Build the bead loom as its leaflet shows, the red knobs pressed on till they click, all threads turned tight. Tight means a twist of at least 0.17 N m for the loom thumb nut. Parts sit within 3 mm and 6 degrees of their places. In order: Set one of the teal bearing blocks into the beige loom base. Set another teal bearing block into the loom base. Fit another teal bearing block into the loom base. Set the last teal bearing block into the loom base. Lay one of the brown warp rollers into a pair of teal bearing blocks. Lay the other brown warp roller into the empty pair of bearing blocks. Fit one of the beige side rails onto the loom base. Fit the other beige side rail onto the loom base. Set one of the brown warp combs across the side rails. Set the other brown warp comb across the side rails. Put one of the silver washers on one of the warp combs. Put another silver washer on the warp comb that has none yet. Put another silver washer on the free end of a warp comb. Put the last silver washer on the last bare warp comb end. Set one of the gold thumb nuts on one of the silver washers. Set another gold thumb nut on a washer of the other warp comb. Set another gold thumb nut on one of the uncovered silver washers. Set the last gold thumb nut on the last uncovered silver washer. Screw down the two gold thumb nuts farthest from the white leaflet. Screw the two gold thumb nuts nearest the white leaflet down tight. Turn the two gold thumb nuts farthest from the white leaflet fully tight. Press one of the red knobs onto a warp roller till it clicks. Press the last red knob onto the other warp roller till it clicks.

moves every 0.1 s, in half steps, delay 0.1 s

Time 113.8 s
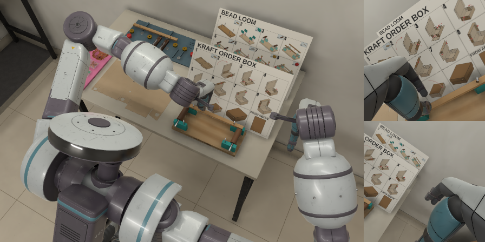C558 R581734387500600500546500589119t521486652i530630654m506630655e580745271 L507785448502600502455503411004t521460653i524425655m508446593e397712481

L473538519t500496500
L487524506t500493498i501506498m500499499
Lt500498500i500501500m500499500
L500502500500500500500
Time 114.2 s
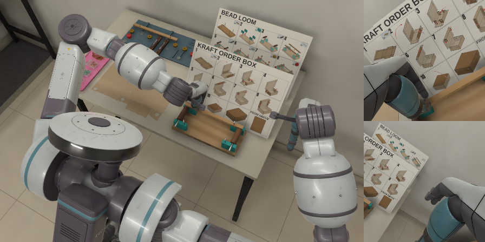C558 R582734388500600500546500589119t521486652i530630654m506630655e580745271 L502792451501600501453501412000t521454652i525431654m508446592e390718484

hold
hold
L500502500
L500506500
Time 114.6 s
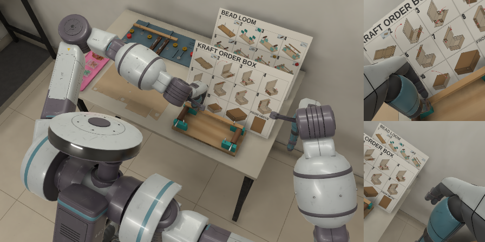C558 R582734388500600500546500589119t521486652i530630654m506630655e580745271 L502792451501600501453501412000t521455653i524429655m508445593e390718484

L500508500
L500510500
L500510500498502501500
L500510500
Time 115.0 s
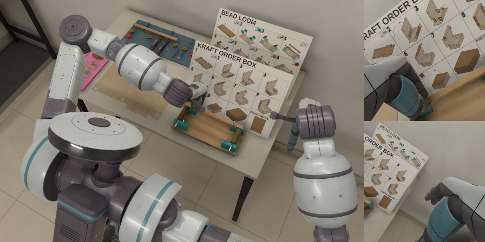C558 R582734388500600500546500589119t521486652i530630654m506630655e580745271 L502794451501600501453501412000t521455653i524429655m508445593e390719484

L501510502e504500498
L500510500
L500508500
Li500500499
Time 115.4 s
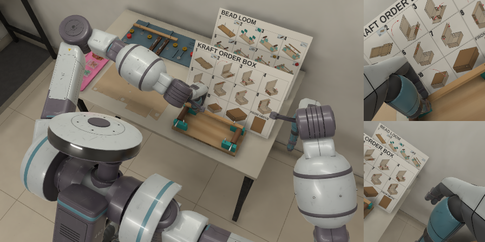C558 R581734387500600500546500589119t521486652i530630654m506630655e580745271 L502795451500600500452500412000t521456654i524429655m508445593e390719484

hold
Lt500498499
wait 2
Lt500496499i500501500
L500500500t501493498i501505498m500500498
L500494500m500500496
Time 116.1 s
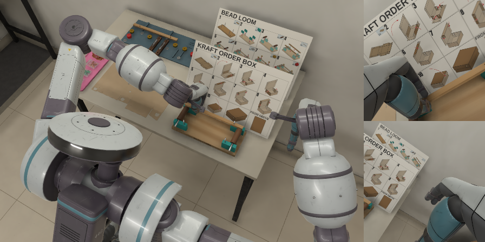C558 R582734387500600500546500589119t521486652i530630654m506630655e580745271 L502795451500600500452500412000t521457653i524428655m508445593e390719485

L500490500500498500500i501504499
L500488500m500501497
L500490500i500501500
Lt500497499i500502499m500500498
